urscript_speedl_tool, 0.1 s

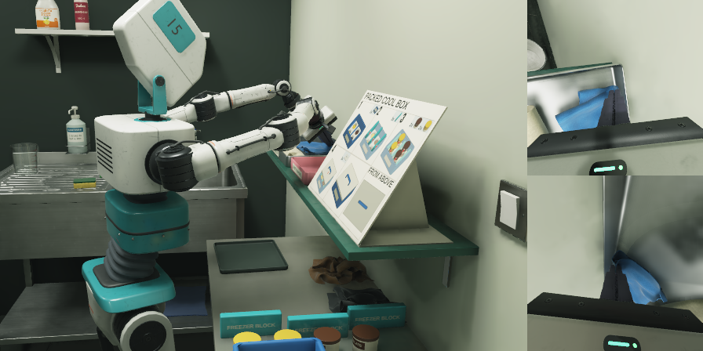R 244 310 1798, 39 55 74, -74 67 -11, 3. L 236 312 1890, 65 74 15, 74 -67 10, 2. Base. Camera 673, 0 24 97, 100 -1 0

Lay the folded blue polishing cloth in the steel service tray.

speedl(in_tool([0.005, -0.004, 0.008, 0.05, 0.01, -0.08]), a=5) # right
rq_move(220) # right
speedl(in_tool([0.006, 0.003, 0.004, 0.03, -0.08, -0.04]), a=5) # left
rq_move(231) # left
set_base([0.000, 0.000, 0.00])
